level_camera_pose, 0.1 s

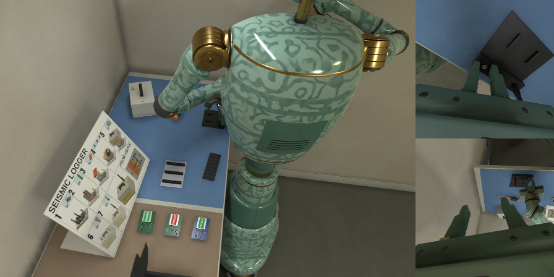R 383 648 1163, -47 85 22, 2 26 -96, 58. L 116 1003 996, 1 100 1, -29 0 96, 20. Base. Camera 1040, 4 75 66, 100 -5 0
R596662541453585522502526404058 L529751499501600501471500596020 B500500500

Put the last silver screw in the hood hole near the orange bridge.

L529752499
